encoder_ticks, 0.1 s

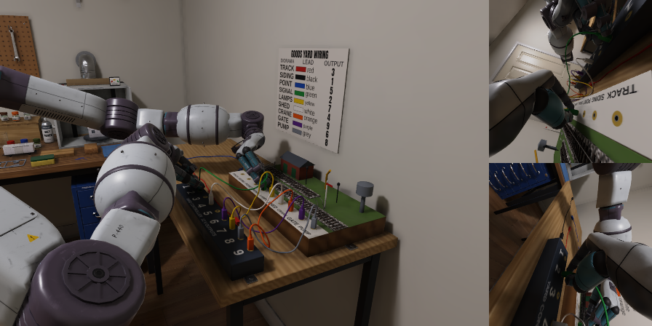R joints 77 39 -69 123 24 -52 -10, 677 35 67, 69 -3 -72, 15 98 10, 0, tips 19 45 152, 25 70 155, 9 56 79. L joints 92 15 -57 45 126 -87 -130, 849 -51 75, 15 -71 -68, 75 53 -40, 0, tips 13 -49 151, 24 -71 156, 9 -56 78. Torso joints 430. Base. Camera 417 -832 445, 41 85 -33, 90 -43 1
2928,2496,1265,3445,2323,1451,1939,0,19,45,152,25,70,155,9,56,79,3091,2218,1402,2564,3487,1056,568,0,13,-49,151,24,-71,156,9,-56,78,430,0,0,2048

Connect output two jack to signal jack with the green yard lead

2928,2497,1261,3437,2328,1453,1935,0,26,74,140,31,37,139,9,56,79,3092,2209,1400,2546,3481,1056,560,0,25,-77,139,31,-36,139,9,-56,78,429,0,0,2048
